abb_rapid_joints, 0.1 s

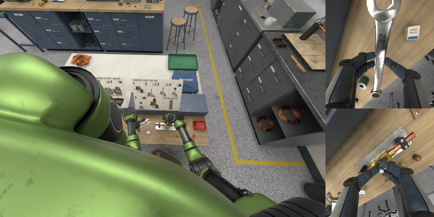R joints -45 9 69 31 -49 129, 395 150 883, 0 0 -100, -15 -99 0, 0, tips 0 -10 145, 12 7 146, -12 10 146. L joints 44 -18 97 5 -110 10, 240 371 874, 8 13 -99, -58 -80 -16, 17, tips 0 17 145, 12 -17 146, -12 -16 146. Torso joints 832. Base. Head 29 63. Camera 88 32 1818, 40 22 -89, 48 -88 0
T_ROB_R: MoveAbsJ [-44.6,9.5,69.3,30.6,-49.2,129.2], vmax, fine, tool0;
T_ROB_R: g_MoveTo 0.4;
T_ROB_R: Set_thumb [0.0,-9.5,144.9];
T_ROB_R: Set_index [11.5,6.5,146.3];
T_ROB_R: Set_middle [-11.5,9.6,146.1];
T_ROB_L: MoveAbsJ [44.2,-17.7,97.2,4.8,-110.0,10.4], vmax, fine, tool0;
T_ROB_L: g_MoveTo 16.5;
T_ROB_L: Set_thumb [0.0,17.0,144.9];
T_ROB_L: Set_index [11.5,-16.7,145.7];
T_ROB_L: Set_middle [-11.5,-16.5,146.2];
Set_torso [832.0];
Set_base [0.0,0.0,0.0];
Set_head [28.5,63.1];

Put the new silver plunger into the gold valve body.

T_ROB_R: MoveAbsJ [-44.7,9.7,68.5,30.9,-48.6,128.8], vmax, fine, tool0;
T_ROB_R: g_MoveTo 0.0;
T_ROB_R: Set_thumb [0.0,-6.1,143.1];
T_ROB_R: Set_index [11.5,3.6,145.2];
T_ROB_R: Set_middle [-11.5,6.5,145.1];
T_ROB_L: MoveAbsJ [44.2,-17.7,97.4,4.8,-110.1,10.5], vmax, fine, tool0;
T_ROB_L: g_MoveTo 1.8;
T_ROB_L: Set_thumb [0.0,-10.1,131.7];
T_ROB_L: Set_index [11.5,7.2,134.7];
T_ROB_L: Set_middle [-11.5,8.3,134.4];
Set_base [0.1,0.0,0.0];
